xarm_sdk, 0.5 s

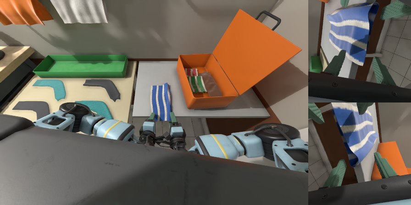R 417 -45 787, 93 21 -32, 31 6 95, 64. L 400 51 776, 85 -2 -53, -53 -10 -84, 61. Base. Head 9 57. Camera 181 11 1300, 53 9 -84, 16 -99 0
right.set_servo_cartesian([417.3, -45.1, 786.5, 108.5, -0.3, 102.5])
right.set_gripper_position(495)
left.set_servo_cartesian([400.1, 51.3, 776.4, -122.1, -5.6, -88.1])
left.set_gripper_position(473)
base.move(0.0, 0.0, 0.0)
head.move(9.2, 57.2)

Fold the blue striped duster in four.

right.set_servo_cartesian([432.5, -41.6, 789.3, 108.8, -0.3, 102.5])
right.set_gripper_position(373)
left.set_servo_cartesian([416.3, 53.6, 782.6, -121.8, -5.6, -88.1])
left.set_gripper_position(326)
base.move(0.2, 0.0, 0.0)
head.move(9.1, 57.2)
